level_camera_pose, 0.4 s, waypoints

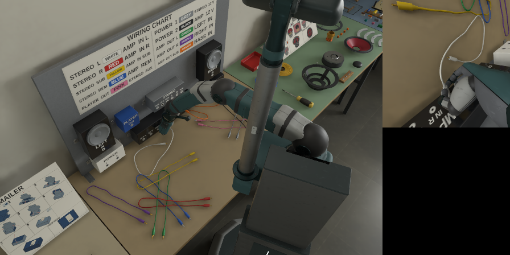R -127 1281 1076, 5 71 71, -56 61 -56, 0, tips 19 36 106, 18 57 109, 7 45 63. Base. Camera 1326, 0 77 64, 100 0 0
R468820519505571571444561444000t500500500i500500500m500500500 B500500500

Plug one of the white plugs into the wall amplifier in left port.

R466819521505570571443560444000t503520487i505480486
